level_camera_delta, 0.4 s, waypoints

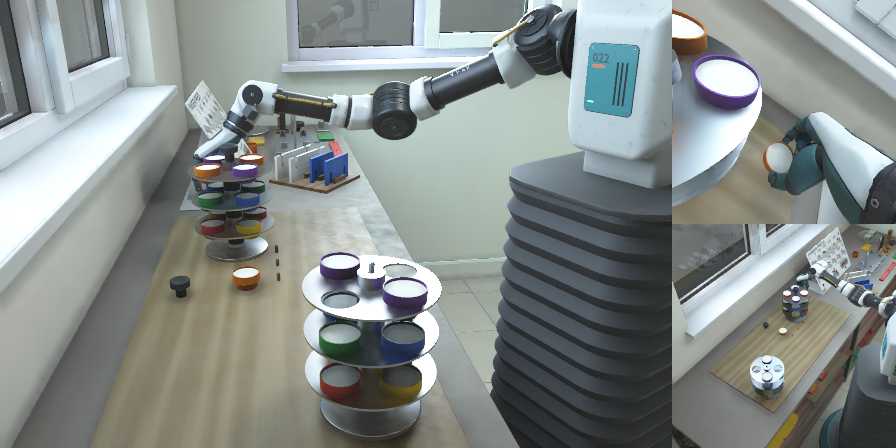R -277 403 1255, 3 99 -16, -97 0 -23, 29, tips 15 15 124, 15 75 126, 6 43 66, -10 40 59, -21 40 53. Base. Camera 504, 0 36 93, 100 1 0

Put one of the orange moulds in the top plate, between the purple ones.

R466395465505529500485t501516498i502485497m500500498r500501499l500501498 B500500500
